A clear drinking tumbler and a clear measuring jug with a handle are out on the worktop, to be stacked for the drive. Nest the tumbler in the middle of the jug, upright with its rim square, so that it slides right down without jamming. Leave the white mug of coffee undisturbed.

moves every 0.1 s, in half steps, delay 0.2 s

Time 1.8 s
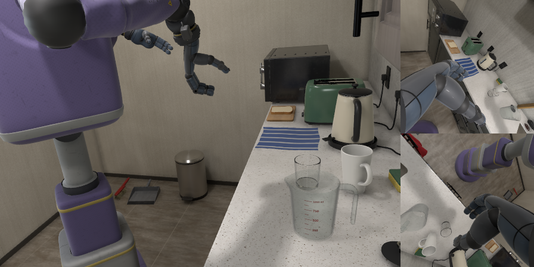C521 R506543450580560502444573540054t517506606i526575607m507575607e440497387 L457528563553543427439459432083t517511604i526408607m507408607e367551598

R539508511553552498500e481560516
R545506513553552498500
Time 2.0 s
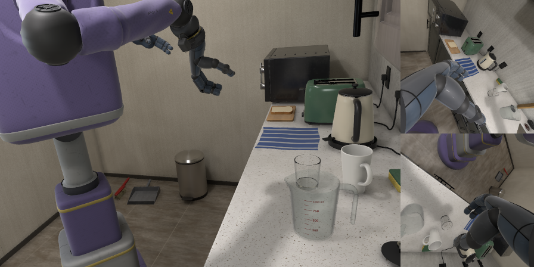C521 R509544451580560496455564563054t517506606i526575607m507575607e437503387 L457528563553543427439459432083t517511604i526408607m507408607e366551598

R550504515553550498500
R554502517554550500500
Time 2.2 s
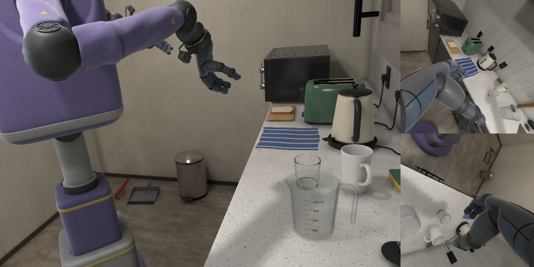C521 R514546452580560492471549582054t517506606i526575607m507575607e435510389 L457528563553543427439459432083t517511604i526408607m507408607e366551598

R559500519555550499500
R565498521555548499500
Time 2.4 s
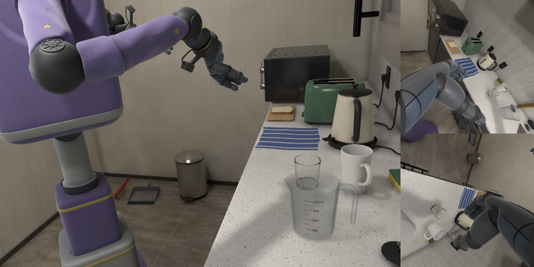C521 R520547454578562489488532594054t517506606i526575607m507575607e434517392 L457528563553543427439459432083t517511604i526408607m507408607e366551598

R571498524556548500500e519578582
R576498526555548503500e528576598
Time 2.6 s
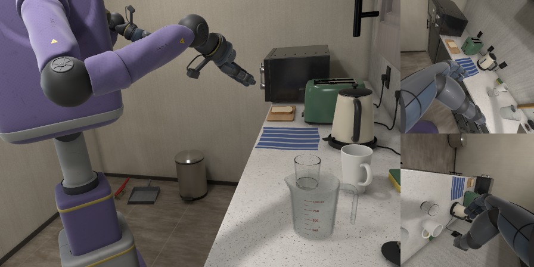C521 R525547456577563488502517598054t517506606i526575607m507575607e435525398 L457528563553543427439459432083t517511604i526408607m507408607e366551598

R580498529556548505500
R583494532556548505500
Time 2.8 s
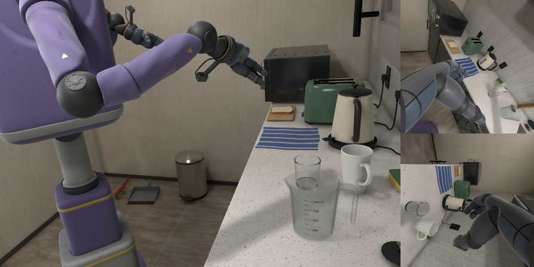C521 R535547459573567488524491597054t517505606i526575607m507575607e436533406 L457528563553543427439459432083t517511604i526408607m507408607e366551598

R585494535557548507500
R586492537556548508500
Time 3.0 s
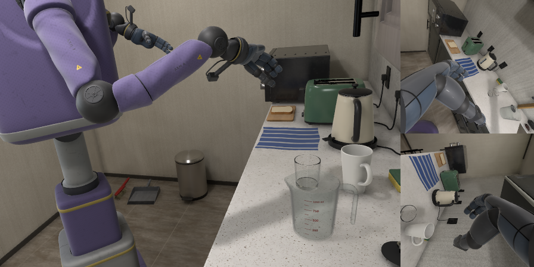C521 R544547463570571489541473587054t517505606i526575607m507575607e440540417 L457528563553543427439459432083t517511604i526408607m507408607e367551598

R587490539556546509500
R584488540555544510500
